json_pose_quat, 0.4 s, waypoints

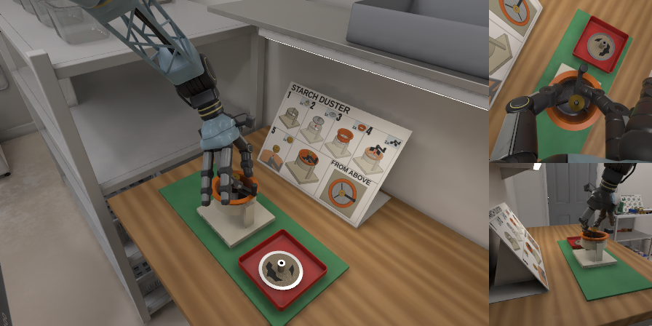R 718 -10 163, 16 -44 -89, -91 -41 4, 31, tips 0 -26 176, 30 124 157, 0 28 178, -30 125 157. Camera 338 -497 686, 49 62 -61, 78 -62 0
{"arm": {"position": [0.718, -0.010, 0.163], "rotation": [0.145, 0.817, -0.524, 0.191], "gripper": 0.031, "thumb": [0.000, -0.026, 0.176], "index": [0.030, 0.124, 0.157], "middle": [0.000, 0.028, 0.178], "ring": [-0.030, 0.125, 0.157]}}

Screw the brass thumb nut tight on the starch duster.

{"arm": {"position": [0.701, 0.006, 0.164], "rotation": [0.144, 0.817, -0.523, 0.193], "gripper": 0.034, "thumb": [0.000, -0.029, 0.176], "middle": [0.000, 0.027, 0.178]}}
